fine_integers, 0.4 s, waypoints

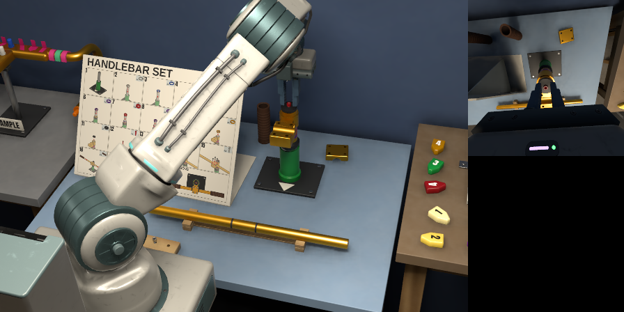R 654 -136 1010, 0 -1 -100, 1 -100 1, 18. Base. Camera -552 -460 1860, 73 28 -63, 31 -95 -6
65407,-13604,100993,31300,227,3,1750,0,0,0

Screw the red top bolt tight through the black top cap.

65369,-13636,101042,31263,-1707,1,0,4,0,-6
